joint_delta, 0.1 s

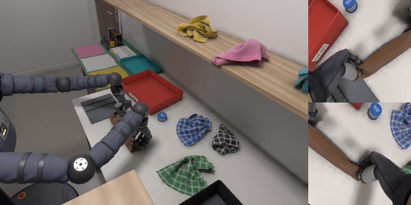R joints 75 21 -67 59 72 -92 22, 617 -143 826, -55 -6 -83, 81 22 -55, 4, tips 16 37 123, 19 57 126, 5 56 125, -13 60 123, -29 61 111. L joints 67 14 -53 66 55 -102 41, 596 85 827, -55 -6 -83, -83 1 55, 3, tips 14 -38 123, 23 -56 126, 8 -58 124, -10 -42 59, -22 -41 53. Torso joints 588. Base. Camera 429 -760 1588, 33 71 -62, 91 -42 1

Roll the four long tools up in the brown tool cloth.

R503497501494501498497534t499481501i503518499m499518500r501508499l501512499 L505498501495501497498536t501520501i501481498m498482501r500501506l501501504
